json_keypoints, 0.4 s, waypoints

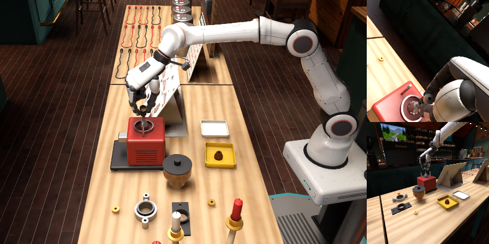R 758 -176 1015, 1 0 -100, 98 22 1, 5, tips 22 49 176, 22 87 178, 10 64 89, -14 60 80, -31 59 72. Base. Camera 884 919 1780, -20 -78 -60, -97 22 4
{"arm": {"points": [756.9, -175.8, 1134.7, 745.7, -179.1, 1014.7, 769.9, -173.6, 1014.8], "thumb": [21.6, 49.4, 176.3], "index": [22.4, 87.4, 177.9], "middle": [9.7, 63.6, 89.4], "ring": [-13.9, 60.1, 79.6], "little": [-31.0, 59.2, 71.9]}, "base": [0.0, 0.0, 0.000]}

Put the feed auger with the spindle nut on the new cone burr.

{"arm": {"points": [756.5, -176.0, 1131.1, 748.0, -178.6, 1011.0, 767.5, -174.2, 1011.2], "thumb": [23.5, 66.9, 170.8], "index": [24.9, 70.5, 172.7], "middle": [9.6, 63.7, 89.3], "ring": [-14.1, 60.4, 79.4], "little": [-30.2, 58.6, 72.5]}, "base": [0.2, 0.2, 0.001]}
